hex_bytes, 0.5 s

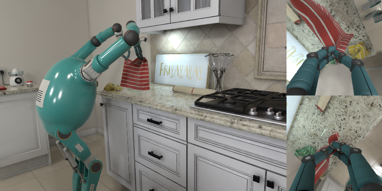R -17 45 1727, 26 95 17, -17 22 -96, 0, tips 0 -11 144, 12 2 145, -12 0 146. L -135 43 1866, 25 95 18, -97 25 -1, 0, tips 0 6 145, 12 -5 147, -12 -3 146. Base. Camera 1242, -1 19 98, 100 3 0

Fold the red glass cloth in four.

7B786A7E0800800800FFF80080080080080080080080080084B86A7D8800800800FFF800800800800800800800800800800800800
